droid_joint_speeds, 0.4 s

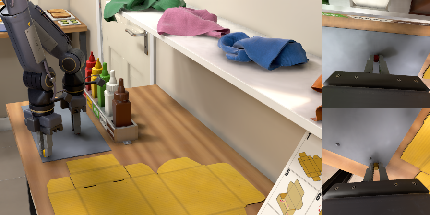R joints -8 36 -11 130 -44 20 11, 338 -199 22, -1 0 -100, 50 -87 0, 14. L joints -49 68 -25 84 10 43 28, 456 -78 23, 0 0 -100, 0 -100 0, 14. Torso joints 571. Base. Camera 160 -1517 678, 35 86 -37, 93 -38 0

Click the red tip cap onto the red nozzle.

[0.00, 0.00, 0.00, 0.00, 0.00, 0.00, 0.00, 1.00, -0.06, -0.23, -0.05, 0.03, -0.05, 0.21, 0.01, 1.00, 0.000, 0.000, 0.000, 0.000]
